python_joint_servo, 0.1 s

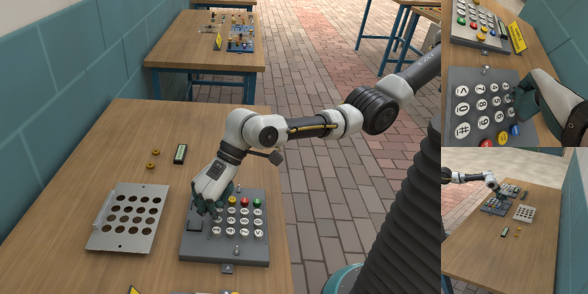R joints 52 3 45 18 -62 -27, 692 -216 52, 3 0 -100, 93 37 3, 0, tips 21 44 80, 18 46 123, 6 43 75, -10 40 66, -22 38 60. Torso joints 402. Base. Camera 914 244 608, -37 -73 -58, -90 44 2
arm.servo_j([0.913, 0.049, 0.791, 0.311, -1.078, -0.470])
arm.gripper.move(0.000)
arm.move_thumb(0.021, 0.044, 0.080)
arm.move_index(0.018, 0.046, 0.123)
arm.move_middle(0.006, 0.043, 0.075)
arm.move_ring(-0.010, 0.040, 0.066)
arm.move_little(-0.022, 0.038, 0.060)
torso.move(0.402)
base.move(0.000, 0.000, 0.000)

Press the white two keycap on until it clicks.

arm.servo_j([0.897, 0.051, 0.833, 0.302, -1.126, -0.458])
arm.move_thumb(0.022, 0.045, 0.080)
arm.move_index(0.017, 0.048, 0.124)
arm.move_middle(0.007, 0.044, 0.075)
